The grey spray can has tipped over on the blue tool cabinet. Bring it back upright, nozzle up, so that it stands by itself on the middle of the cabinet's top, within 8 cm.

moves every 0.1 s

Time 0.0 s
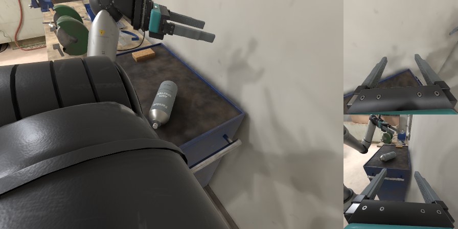C549 R589551271448531580584505554080e577576194 L523539354596526511512497401080e450579311

hold
L499502500499499502500
L497505499498497506500
L494508499496495510500
L492511498495494513500
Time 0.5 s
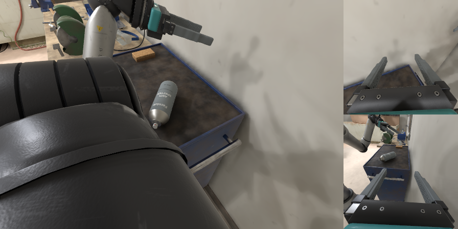C549 R589551271448531580584505554080e577576194 L521542354592537514518495402080e447577312

L491513498494493514500
L490515497493492515500
L488516497492492516500
L487516497491492515500
L488516496491491514500
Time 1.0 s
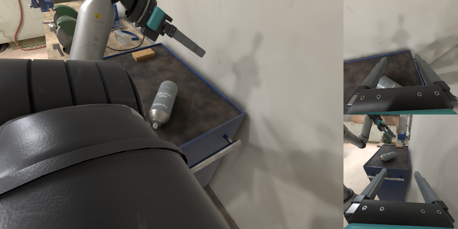C549 R589551271448531580584505554080e577576194 L516549352577561519533488406080e441569315

L487516496491491514500
L486517495491491514500e485480503
L486518495491490514500e482478501
L485518495491489513500e484478500
L485519495491488512500e487480500
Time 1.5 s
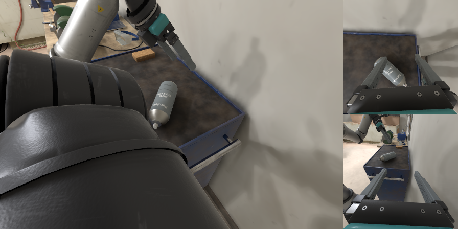C549 R589551271448531579584505554080e577576194 L508560350552583519555484418080e433559316

L485520495491488511500e488482499
L485520495491487510500e490487498
L485521496492486509500
L486521496493485509500
L487522497494484508500
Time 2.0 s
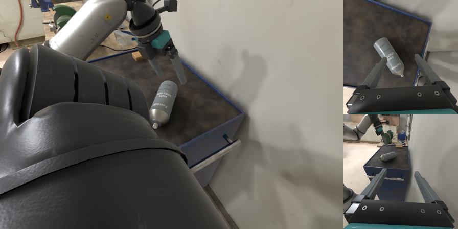C549 R589551271448531579584505554080e577576194 L500571347531593517578485439080e429553315

L488522498497483507500
L489522499499483506500
L490521501501483506500
L492519503504483505500
L495516504506485504500
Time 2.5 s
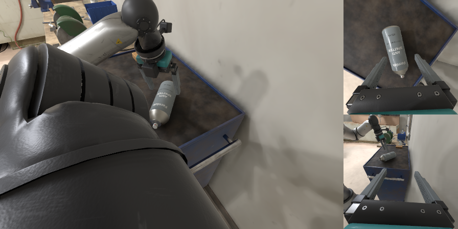C549 R589551271448531579584505554080e577576194 L495582348516596525593494464080e427553313

L497512504506488504500
L498508503505492503500
L499505502503495502500
hold
L500500500500500500500
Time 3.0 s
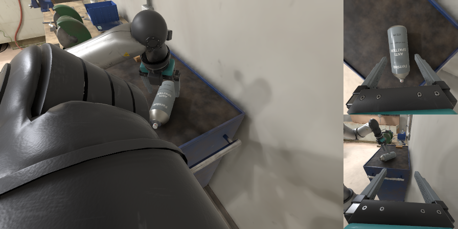C549 R589551271448531580584505554080e577576194 L494586349507594534598500478080e427552314

hold
hold
L498510503
L495521506500499500500e494502491
L496528507e495501492
L500531508e499508493
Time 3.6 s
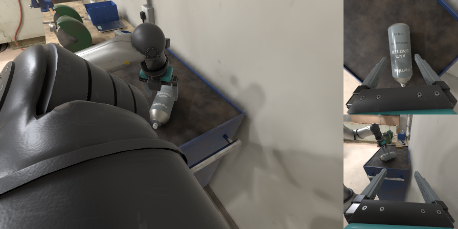C549 R589551271448531580584505554080e577576194 L493594351507594533598500479080e425553311

L502529508e503514494
L502524508e503511496
L501517506
L501512504
L501507502
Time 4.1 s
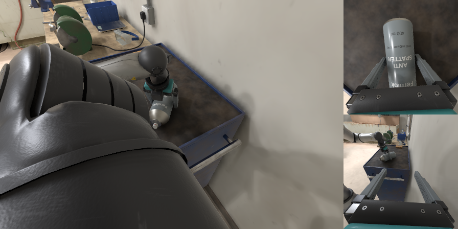C549 R589551271448531580584505554080e577576194 L493606355507594533598500479080e426557309

hold
hold
L500500500500500500477
L500500500
hold
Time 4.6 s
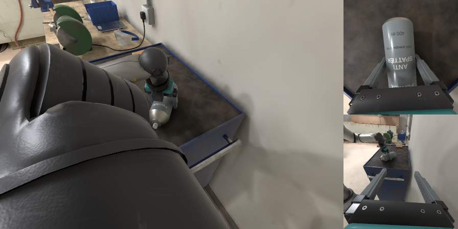C549 R589551271448531580584505554080e577576194 L493606355507594534598500479072e426558309

hold
hold
hold
L500487501499500499500
L499476503498498498500
L499473504496494495500
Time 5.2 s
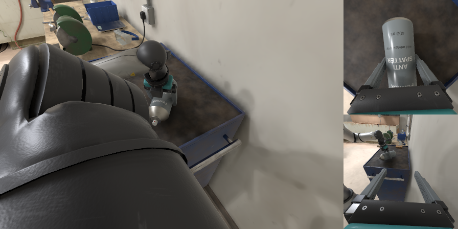C549 R589551271448531579584505554080e577576194 L493601356508594532598498480072e427557310

L498475504493490492500
L498480505490488491500
L498485505490488490500
L498486506491488490500
L498487506490488490500
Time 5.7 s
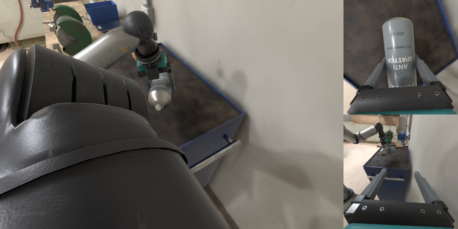C549 R589551271448531579584505554080e577576194 L492591358520596519598479503072e429560310

L498488507490488490500
L498489508490488490500e499496502
L497489509490487490500e496491502
L496490510491487490500e498495502
L496491510491488490500
